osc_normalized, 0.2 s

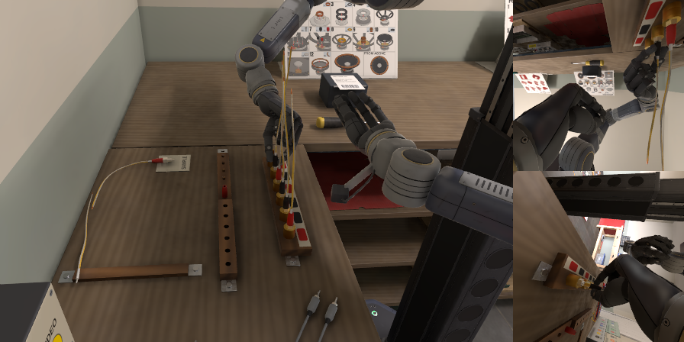R 307 -135 64, 35 71 -61, -90 44 0, 0, tips 14 35 124, 16 57 126, 7 44 67, -10 40 59, -21 40 54. L 197 -106 196, 34 -82 46, 48 57 66, 0, tips 15 -41 123, 22 -51 126, 4 -50 125, -12 -51 122, -27 -53 109. Base. Camera 466 542 493, -14 -82 -56, -99 15 3

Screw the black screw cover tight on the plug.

[-0.010, 0.011, -0.006, -0.001, 0.006, -0.605, 1.00, 0.000, 0.000, 0.000, 0.000, 0.000, 0.000, 0.000, 0.000, -0.008, 0.000, 0.000, 0.000, -0.001, 0.002, -0.007, -0.003, 0.000, 0.000, 0.000, 0.000, 0.000, 1.00, 0.000, 0.000, 0.000, 0.000, 0.000, 0.000, 0.000, 0.000, 0.000, 0.000, 0.000, 0.000, 0.000, 0.000, 0.000, 0.000, 0.000, 0.000]
